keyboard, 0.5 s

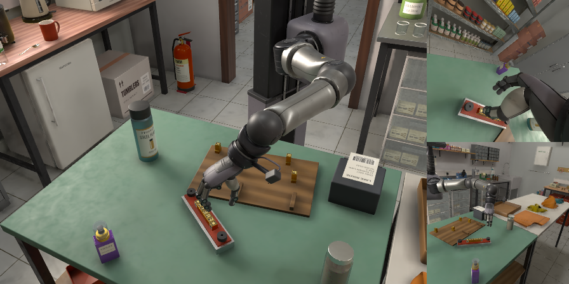R -15 598 583, 0 100 0, -99 0 -14, 37, tips 13 14 104, 20 64 105, 5 64 105, -8 34 55. Base. Camera 749, -3 59 80, 100 5 0

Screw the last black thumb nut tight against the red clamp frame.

esc
